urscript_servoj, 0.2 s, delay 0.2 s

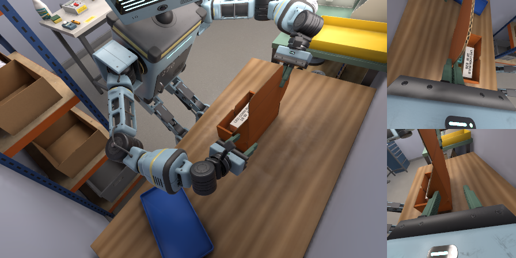R joints 102 48 -61 68 139 -73 -77, 630 -230 168, 8 94 -34, 100 -8 1, 56. L joints 122 26 -76 70 119 -72 -52, 622 35 201, -4 -72 -70, -100 6 0, 2. Torso joints 314. Base. Camera 828 -565 776, -50 38 -78, 77 60 -20
servoj([1.7785, 0.8309, -1.0597, 1.1875, 2.4213, -1.2818, -1.3390]) # right
rq_move(126) # right
servoj([2.1222, 0.4475, -1.3318, 1.2192, 2.0845, -1.2549, -0.9140]) # left
rq_move(249) # left
set_torso([0.314])
set_base([0.000, 0.000, 0.0000])

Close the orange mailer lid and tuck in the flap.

servoj([1.7400, 0.8924, -1.0769, 1.4252, 2.4103, -1.1286, -1.2524]) # right
rq_move(125) # right
servoj([2.1238, 0.4488, -1.3336, 1.2224, 2.0809, -1.2480, -0.9021]) # left
rq_move(255) # left
set_base([0.000, 0.000, 0.0003])
